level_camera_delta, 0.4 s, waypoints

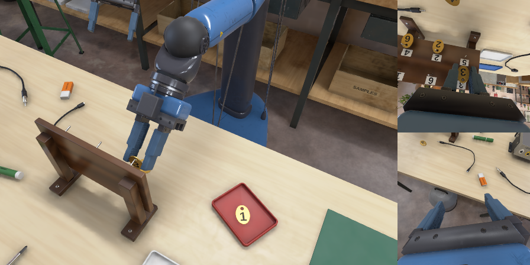R -238 463 757, -22 71 -67, -97 -24 7, 94. L -104 447 321, -37 66 -65, 87 0 -50, 27. Base. Camera 574, 0 76 65, 100 0 0

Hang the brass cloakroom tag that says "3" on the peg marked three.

R500500500 L493502489500500500517 B500500500
